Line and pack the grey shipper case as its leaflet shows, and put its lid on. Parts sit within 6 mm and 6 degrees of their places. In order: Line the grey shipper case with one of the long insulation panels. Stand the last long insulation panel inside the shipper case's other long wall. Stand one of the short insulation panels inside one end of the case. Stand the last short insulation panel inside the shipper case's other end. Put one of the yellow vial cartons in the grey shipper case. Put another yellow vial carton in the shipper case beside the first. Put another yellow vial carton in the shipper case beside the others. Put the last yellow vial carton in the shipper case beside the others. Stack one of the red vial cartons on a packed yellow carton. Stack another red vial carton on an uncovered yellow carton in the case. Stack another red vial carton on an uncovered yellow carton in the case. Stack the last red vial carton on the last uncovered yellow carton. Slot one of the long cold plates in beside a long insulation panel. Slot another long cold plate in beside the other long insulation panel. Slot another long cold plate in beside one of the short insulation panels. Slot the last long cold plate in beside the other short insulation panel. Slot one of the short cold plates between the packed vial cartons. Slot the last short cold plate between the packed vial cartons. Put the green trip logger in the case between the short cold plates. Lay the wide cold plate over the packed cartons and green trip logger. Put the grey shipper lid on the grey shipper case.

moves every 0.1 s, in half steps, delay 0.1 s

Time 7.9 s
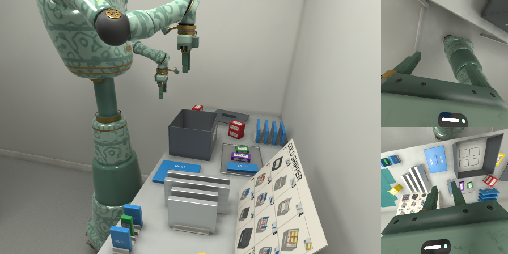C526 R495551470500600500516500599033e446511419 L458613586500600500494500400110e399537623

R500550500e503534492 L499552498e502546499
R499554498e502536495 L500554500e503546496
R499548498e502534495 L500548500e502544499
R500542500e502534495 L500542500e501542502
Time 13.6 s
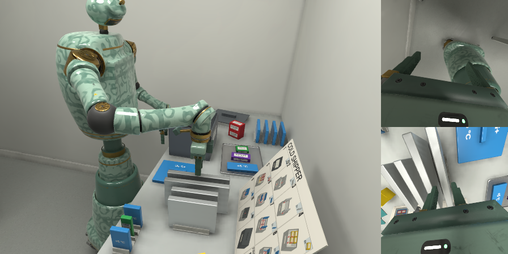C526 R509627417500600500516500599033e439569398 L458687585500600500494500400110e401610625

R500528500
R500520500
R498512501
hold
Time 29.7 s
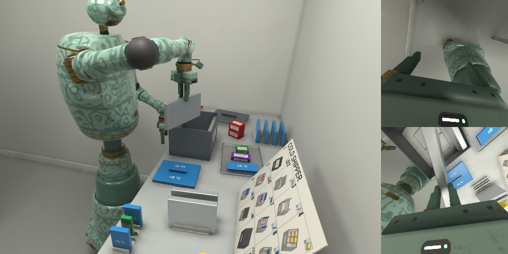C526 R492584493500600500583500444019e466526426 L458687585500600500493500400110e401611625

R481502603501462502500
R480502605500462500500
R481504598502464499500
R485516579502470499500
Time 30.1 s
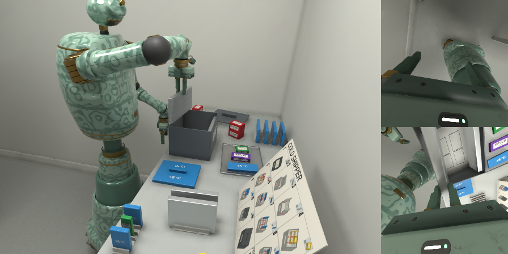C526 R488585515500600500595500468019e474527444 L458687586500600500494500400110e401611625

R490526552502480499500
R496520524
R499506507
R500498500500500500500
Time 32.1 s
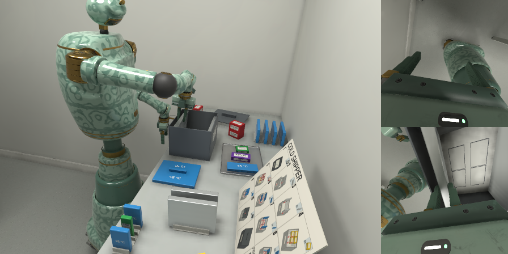C526 R488626521488599504596513477019e476559451 L458687585500600500494500400110e401610625

R496514502
hold
hold
R500500500500500500505
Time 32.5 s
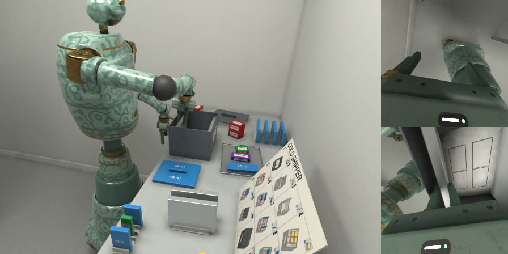C526 R488628522488599504596513477019e476560451 L458687585500600500494500400110e401610625

hold
hold
hold
R499490498
R502478499
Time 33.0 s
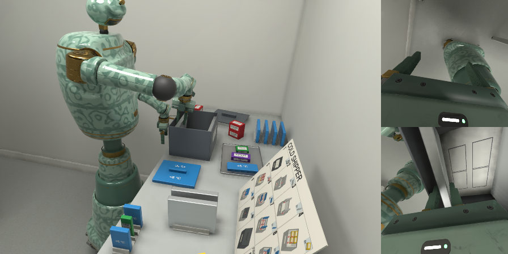C526 R488628522487599504596513477024e476560451 L458687585500600500494500400110e401610625

R504456498
R501434497
R503434474500508500500
R509458436497522499500
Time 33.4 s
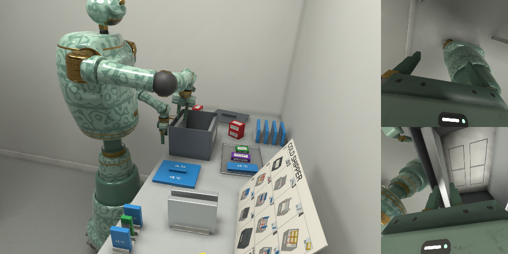C526 R488617521488599504596513477024e476552448 L458687586500600500494500400110e401610625

R513482403495532498500
R514494391495536498500
R513498389495538498503
R515500388495538498500
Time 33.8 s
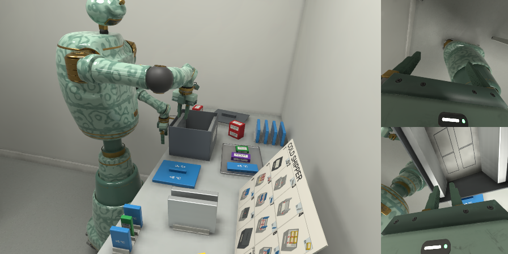C526 R491614501490599504589510455024e471547430 L458687585500600500494500400110e401610625

R515500388496538500500
R515500388496538500500
R515500388495538498500
R514500391495536498500
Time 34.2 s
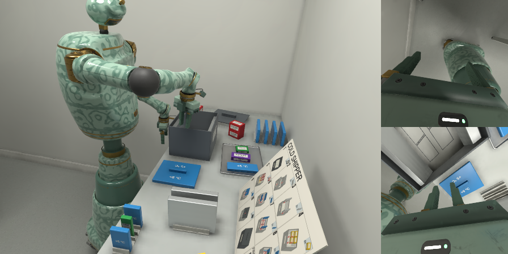C526 R494613478492600504573508432027e461546413 L458687585500600500494500400110e401610625

R514500391495536498500
R515500388495538498503
R515500388495538498500
R513500389496538497500
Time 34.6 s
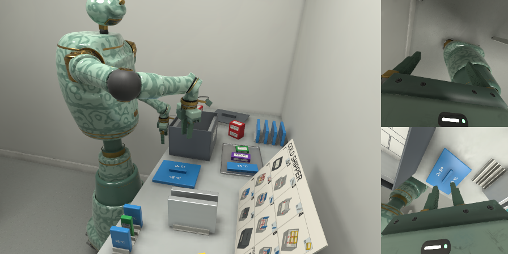C526 R497614454494600502551505414030e450545401 L458687585500600500494500400110e401610625

R514498391496536497500
R516498390496538497500
R516500390496538497500
R514500391496538497500
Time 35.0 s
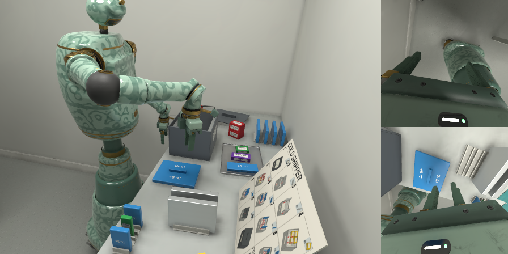C526 R501614431497600502526503404030e440545394 L458687585500600500494500400110e401610625

R514500391496536497503
R516500390496536497500
R515512393498536496500
R513532403498534496500
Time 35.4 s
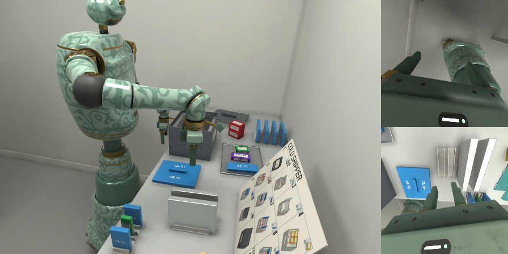C526 R504614408499600501500501400033e435546392 L458687585500600500494500400110e401610625

R509552427498526496500
R507562459497514499500
R504550485497504499500
R501526497
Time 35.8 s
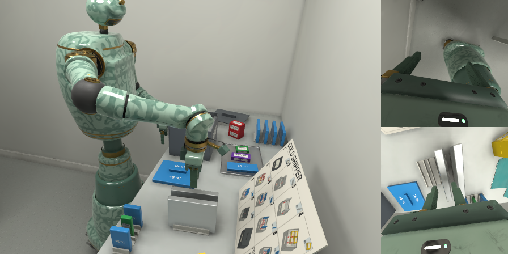C526 R505625395500600500484500401033e436551392 L458687585500600500494500400110e401610625

R500506500499500498500
hold
R499498503
hold
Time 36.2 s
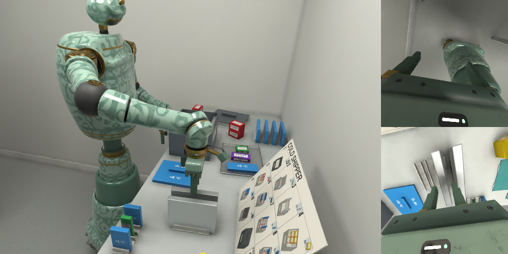C526 R505626394500600500484500401033e436551392 L458687585500600500493500400110e401610625

hold
hold
R500512500
R501524502
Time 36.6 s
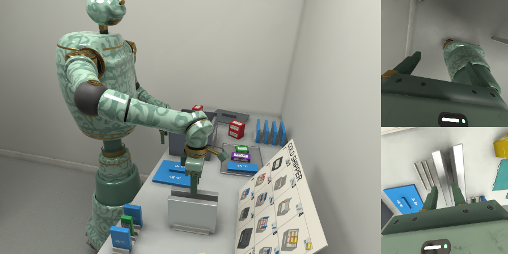C526 R505627395500600500484500401033e436551392 L458687585500600500494500400110e401610625

R501528502
R501524502
R499518503
R500510500
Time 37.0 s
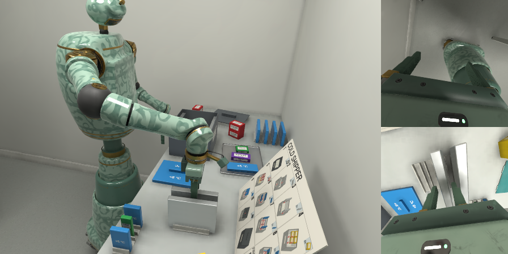C526 R506632395500600500484500401033e437554393 L458687585500600500494500400110e401610625

R500504500
hold
hold
R500500500500500500497
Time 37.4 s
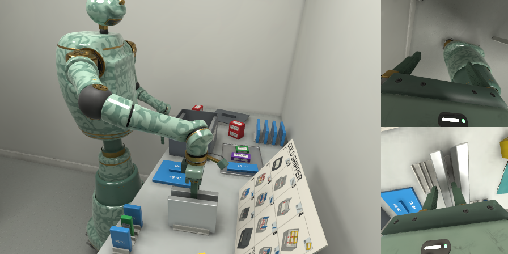C526 R506633395500600500484500401033e437554393 L458687585500600500494500400110e401610625

hold
R500500500500500500497
R498498501500500500497
R498498501500500500497
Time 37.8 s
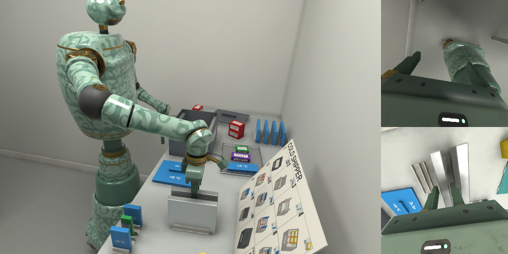C526 R506633395500600500484500401027e437554393 L458687585500600500494500400110e401610625

R500498500500500500497
R500500500500500500497
R500500500500500500497
R498500501500500500497
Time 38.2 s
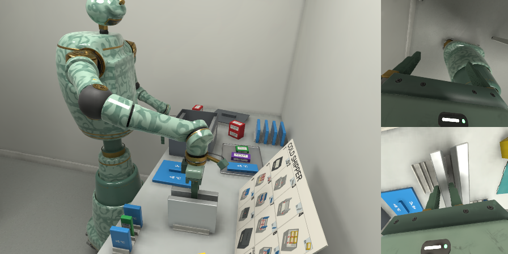C526 R506633395500600500484500401021e438554394 L458687585500600500494500400110e401610625

R498498501500500500497
R500498500500500500497
hold
R500500500500500500497
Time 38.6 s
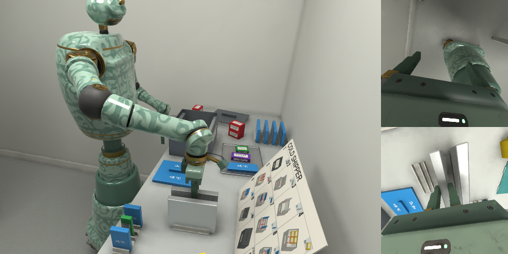C526 R506633395500600500484500401019e438554394 L458687585500600500494500400110e401610625

hold
hold
R498474501
R499448507
R500432533
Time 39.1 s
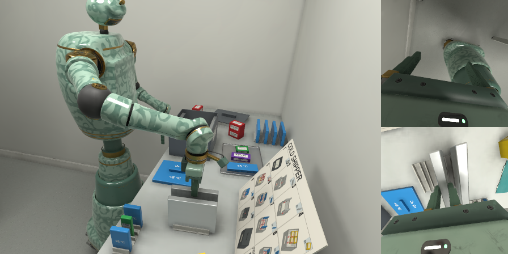C526 R506628396500600500484500401019e436552393 L458687585500600500494500400110e401610625

R503432565500502500500
R503438585e511468504
R504440596500502500500
R505442598
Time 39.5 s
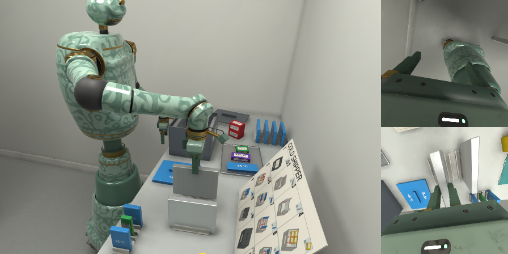C526 R506615412501600500483500401019e438546393 L458687585500600500493500400110e401610625

R503444598
R502444597
R502444597501502502500
R503444598
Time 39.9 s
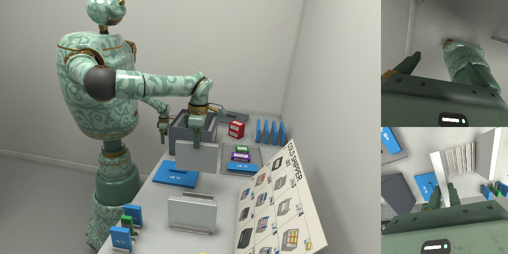C526 R507603432500600500482500402019e444540397 L458687585500600500493500400110e401610625

R503446598500502500500
R504450600
R505456602
R506460604
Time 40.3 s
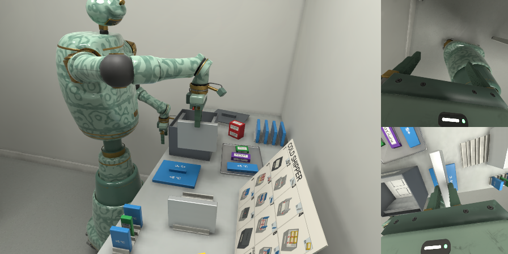C526 R508593453500600499481499402019e454533406 L458687585500600500494500400110e401610625

R504462605500502500500
R503466607
R504474609
R504480609502502499500
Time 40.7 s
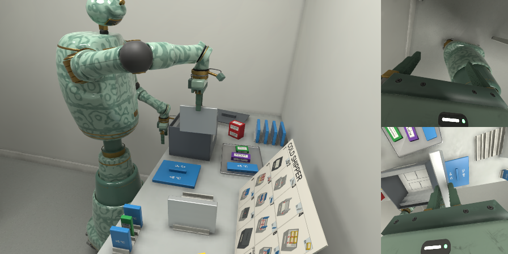C526 R509586475500600499480499402019e463527420 L458687585500600500494500400110e401610625

R504484609
R504488609
R505492611
R505498611502502499500
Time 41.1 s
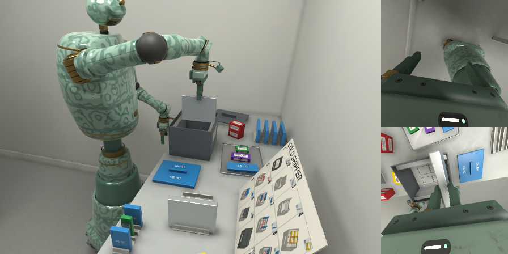C526 R510584499500600499479499402019e471523439 L458687585500600500494500400110e401610625

R503500612
R503502612
R504504609
R504504609502502499500
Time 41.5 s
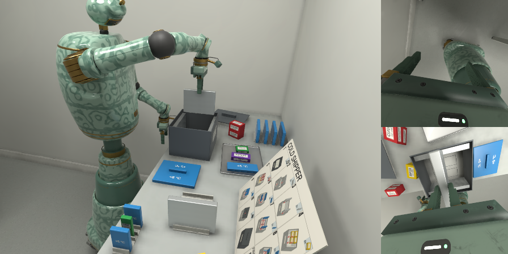C526 R511584522500600500478500402019e475524460 L458687585500600500494500400110e401610625

R505506607
R503516585
R503524556
R501518526
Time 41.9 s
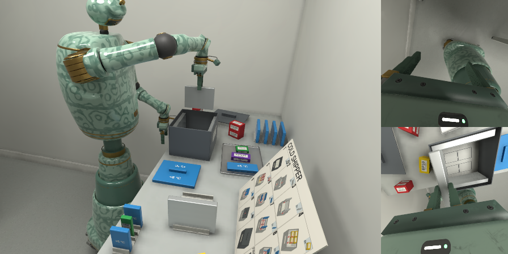C526 R512587540500600500477500403019e474528479 L458687586500600500494500400110e401610625

hold
R501500497
hold
hold
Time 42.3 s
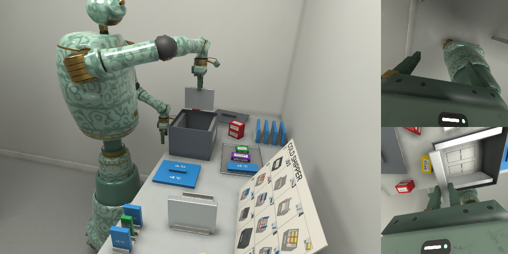C526 R512588541500600500477500403019e474529480 L458687585500600500494500400110e401610625

hold
R501524497500502500500
R503546496503502501500
R504550498503502501500
R501538497
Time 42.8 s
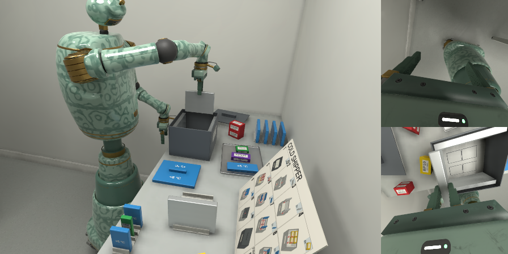C526 R513596541500600501476501403019e475533479 L458687585500600500494500400110e401610625

R499532498502500499500
R496534497504500498500
R498548496506500499500
R497564495510500497500
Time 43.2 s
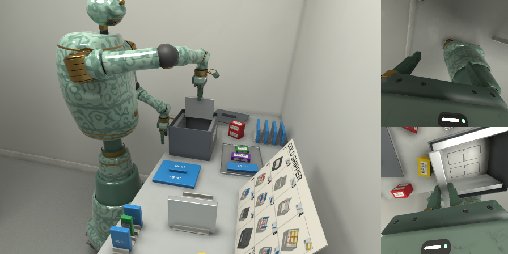C526 R512604540500600504476504403019e476538477 L458687585500600500494500400110e401610625

R499576494512500497500
R497576495510500497500e504544476
R497570495508500498500e502538486
R496562497508500498500
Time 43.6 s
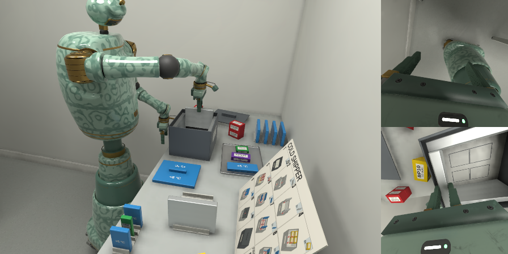C526 R512620539502599511476511404019e477547472 L458687585500600500494500400110e401610625

R499548498
R501534502
R499514503
hold
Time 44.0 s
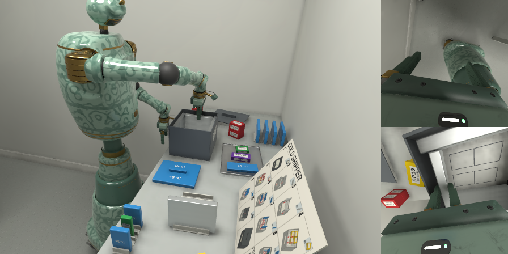C526 R512628539502599513476513404019e477552472 L458687585500600500494500400110e401610625

hold
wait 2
R500500500500500500505
hold
hold
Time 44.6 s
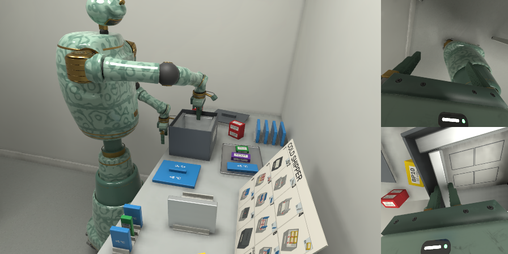C526 R512628539502599513476513404024e477552472 L458687585500600500494500400110e401610625

R500498500
R500496500
R499484498
R498468496
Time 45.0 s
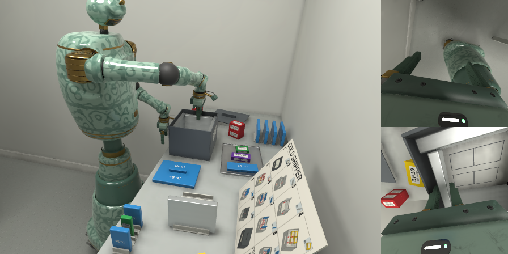C526 R512627539503599513476513404024e477552472 L458687585500600500494500400110e401610625

R500444496
R499430489
R497446453
R496470413497498499500
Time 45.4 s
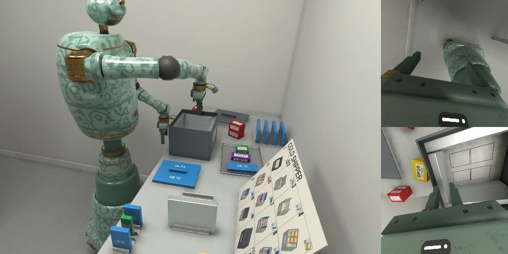C526 R512615535503599513476513404024e478544465 L458687586500600500494500400110e401610625

R493490390
R493498384496498502503
R493502385
R493502385496498502500e478486408
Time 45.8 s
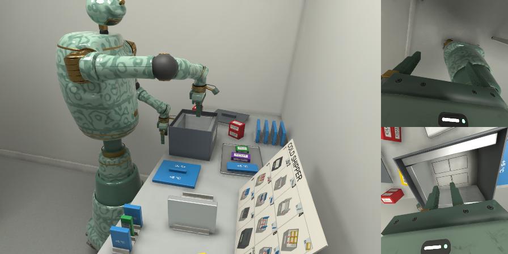C526 R511613512503599511477512403027e476541444 L458687585500600500494500400110e401610625

R493502385496498502500e472488411
R493500384496498502500
R493502384495498503500
R493500385
